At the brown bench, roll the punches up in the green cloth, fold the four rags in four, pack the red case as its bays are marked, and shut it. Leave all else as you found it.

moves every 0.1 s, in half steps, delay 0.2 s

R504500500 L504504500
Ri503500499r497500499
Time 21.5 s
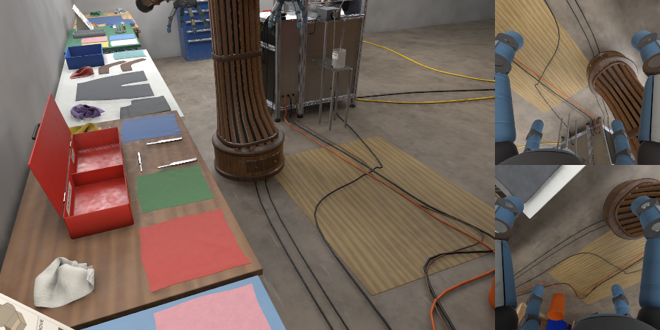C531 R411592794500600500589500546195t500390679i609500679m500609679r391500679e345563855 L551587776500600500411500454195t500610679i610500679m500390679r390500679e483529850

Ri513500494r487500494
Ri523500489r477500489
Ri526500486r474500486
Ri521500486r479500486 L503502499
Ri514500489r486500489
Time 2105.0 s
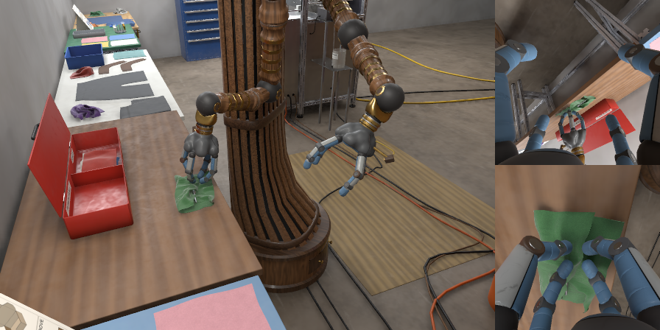C531 R447678535477597492589517457030t500475679i524500679m500524679r476500678e518629628 L558651490443581485529502404159t500589679i590500679m500410679r410500679e594570603

R501486503t500498499i504500500m500504500r496500500
R499486502
R497488501t500496500i505500500m500505500r495500500
R496490500501500498500
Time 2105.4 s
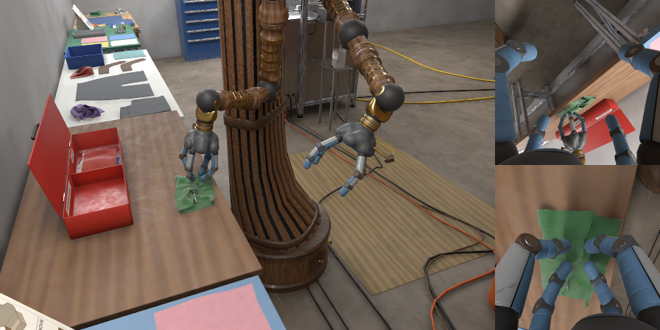C531 R447676536477597492589517457036t500472679i528500679m500527679r473500679e518629628 L558651490443581485529502404159t500589679i590500679m500410679r410500679e594570603

R494492500t500494500i506500500m500506500r494500500
R494492500501500496500t500497500i503500500m500503500r496500500
R494492500t500494500i506500500m500506500r494500500
R494492500501500498500t500497500i504500500m500504500r496500500
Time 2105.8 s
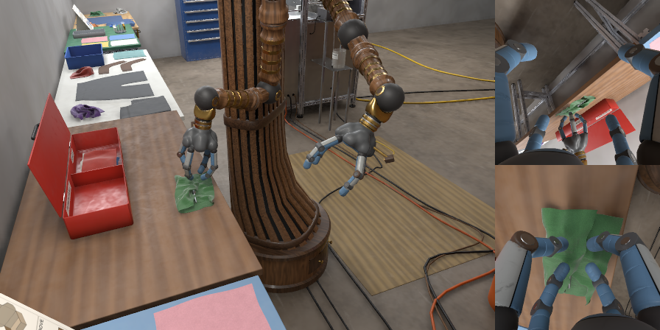C531 R446673535478597492589516458048t500466679i534500679m500533679r467500679e517630626 L558651490443581485529502404159t500589679i590500679m500410679r410500679e594570603

R494492500501500498500t500494500i506500500m500506500r494500500
R494490500t500497500r497500500
R494490500501500498500t500494500i506500500m500506500r494500500
R494492500501500496500t500497500i504500500m500504500r496500500
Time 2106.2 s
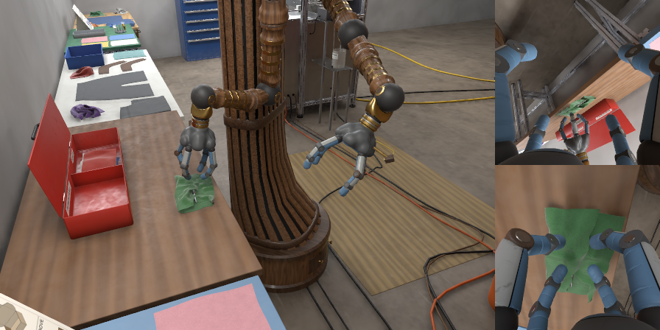C531 R445672535480598493589515458059t500460679i539500678m500539679r461500679e517631623 L558651490443581485529502404159t500589679i590500679m500410679r410500679e594570603

R494492500t500494500i506500500m500506500r493500500
R494492498501500498500t500497500i503500500m500504500r496500500
R494492500501500498500t500494500i506500500m500506500r494500500
R493490502t500497500i504500500m500504500r497500500
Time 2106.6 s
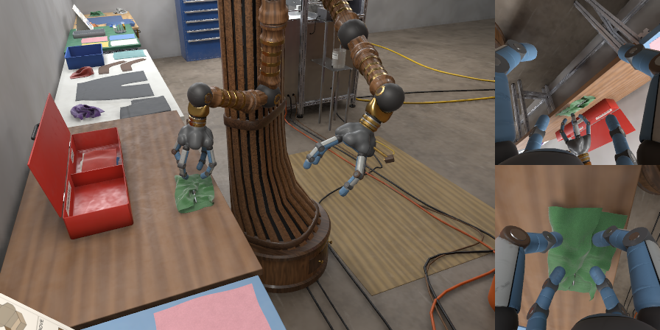C531 R444670534482598493590514458071t500455679i545500679m500545679r455500679e516631619 L558651490443581485529502404159t500589679i590500679m500410679r410500679e594570603

R494490500499500497500t500494500i507500500m500506500r494500500
R494492500501500496500t500497500i504500500m500503500r497500500
R494492500t500494500i506500500m500506500r494500500
R494492500501500498500t500497500i503500500m500503500r496500500
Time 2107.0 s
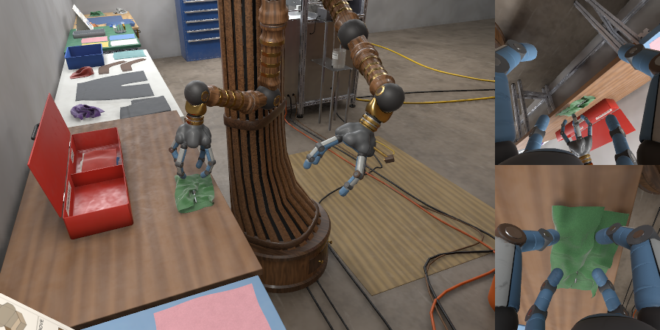C531 R443669533484598494590512458082t500449679i551500679m500551679r449500679e516632616 L558651490443581485529502404159t500589679i590500679m500410679r410500679e594570603

R494492500t500494500i506500500m500506500r493500500
R494492500501500498500t500497500i503500500m500503500r497500500
R494490500501500496500t500494500i506500500m500507500r494500500
R496492500
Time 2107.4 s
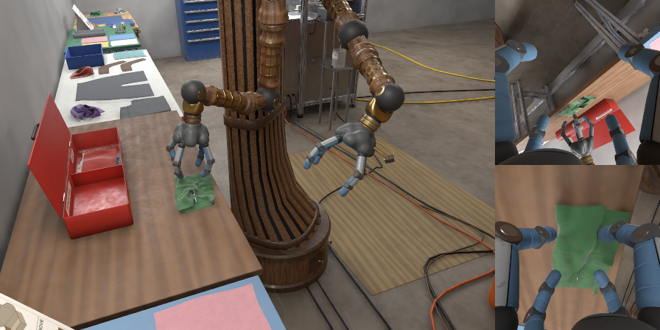C531 R442667533485599494590511458093t500443679i557500679m500556679r443500679e515633612 L558651490443581485529502404159t500589679i590500679m500410679r410500679e594570603

R497496501
hold
hold
hold
R497500503499502502500m500499500r501500500
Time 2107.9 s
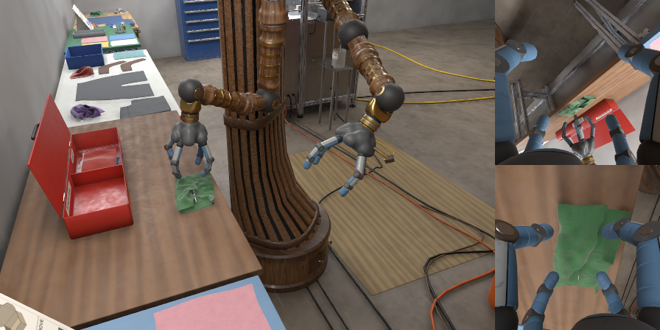C531 R441666532487599495590510458103t500439679i561500679m500562679r439500679e515633609 L558651490443581485529502404159t500589679i590500679m500410679r410500679e594570603

R495504502t500504499i495500499m500494499r506500499
R495506502499502504500t500502500i498500500m500498500r502500500
R495504502499502504500t500504500i496500500m500495500r505500500
R497504503499502504500t500504501i496500501m500496501r504500501
R497504503499502504500t500504500m500495500r505500500
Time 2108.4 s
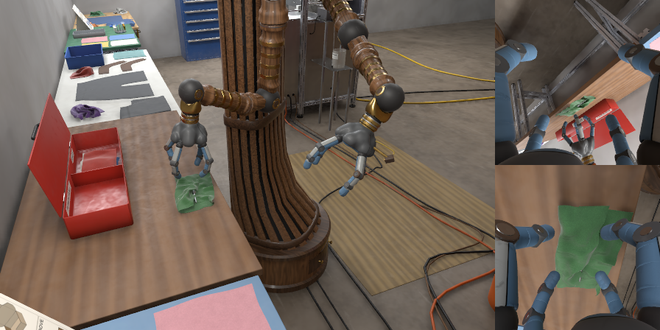C531 R440667532485599495590511457098t500441678i559500678m500558679r442500678e515633610 L558651490443581485529502404159t500589679i590500679m500410679r410500679e594570603

R495504502498502506500t500505500i495500500m500495500r505500500
R495504502496502505500t500505500i495500500m500494500r505500500
R497506503499502504500t500505500i495500500m500495500r505500500
R495506502499502504500t500505500i495500500m500495500r505500500
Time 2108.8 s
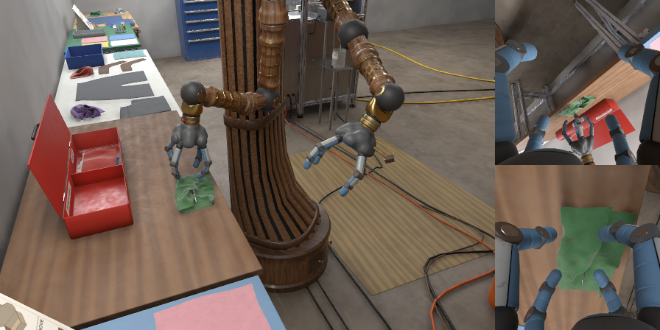C531 R439668532482598494588514455089t500446679i555500679m500554679r447500679e515633612 L558651490443581485529502404159t500589679i590500679m500410679r410500679e594570603

R495504502499502504500t500505500i495500500m500496500r505500500
R497504503499502504500t500502499i496500499m500496499r504500499
R497504503499502504500t500508498i488500497m500488497r512500497
R495504502499502504500t500504500i496500500m500495500r504500500
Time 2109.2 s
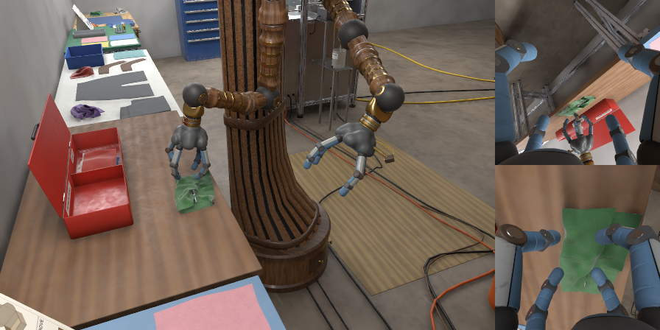C531 R439669533479598494587516454076t500452679i548500679m500548679r453500679e515632615 L558651490443581485529502404159t500589679i590500679m500410679r410500679e594570603

R495504502497502503500i497500501m500497501r503500501
R497506503496502505500t500502501i498500501m500498501r501500501
R497506503498502506500t500504501i496500501r503500501
R495504502499502504500i496500500m500495500r504500500
